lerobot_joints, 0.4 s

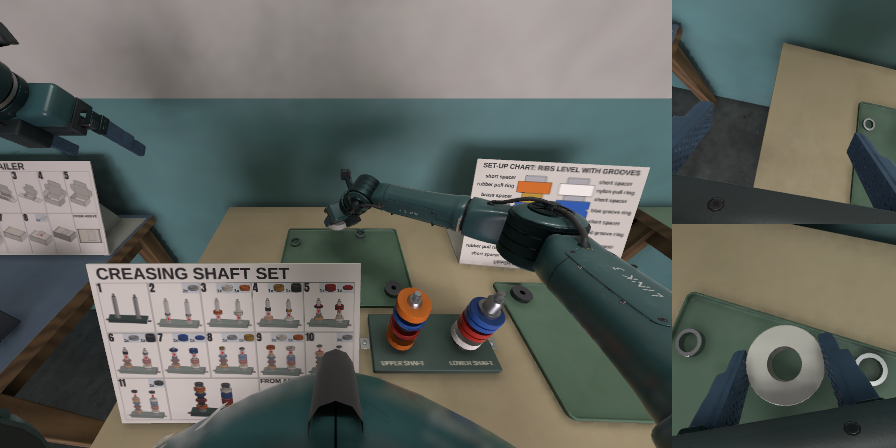R joints 77 15 -91 68 -119 49 32, 644 -3 913, 51 29 -81, 50 -87 0, 56. L joints 129 77 -104 105 -93 77 27, 502 409 1197, 61 0 -79, 0 -100 0, 110. Torso joints 425. Base. Head 0 41. Camera 113 0 1360, 75 0 -66, 0 -100 0
{"right_j1.pos": 77.0, "right_j2.pos": 15.1, "right_j3.pos": -91.2, "right_j4.pos": 67.9, "right_j5.pos": -118.6, "right_j6.pos": 49.0, "right_j7.pos": 32.1, "right_grip.pos": 50, "left_j1.pos": 128.6, "left_j2.pos": 77.4, "left_j3.pos": -103.9, "left_j4.pos": 104.7, "left_j5.pos": -93.3, "left_j6.pos": 77.1, "left_j7.pos": 27.5, "left_grip.pos": 100, "t1.pos": 424.8, "forward.pos": 0.0, "left.pos": 0.0, "turn_left.pos": 0.0, "pan.pos": 0.0, "tilt.pos": 41.3}

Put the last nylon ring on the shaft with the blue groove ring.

{"right_j1.pos": 80.1, "right_j2.pos": 26.1, "right_j3.pos": -89.4, "right_j4.pos": 82.0, "right_j5.pos": -110.0, "right_j6.pos": 52.3, "right_j7.pos": 20.4, "right_grip.pos": 42, "left_j1.pos": 128.6, "left_j2.pos": 77.3, "left_j3.pos": -103.9, "left_j4.pos": 104.8, "left_j5.pos": -93.3, "left_j6.pos": 77.2, "left_j7.pos": 27.5, "left_grip.pos": 100, "t1.pos": 424.8, "forward.pos": 0.0, "left.pos": 0.0, "turn_left.pos": 0.0, "pan.pos": 0.0, "tilt.pos": 41.3}
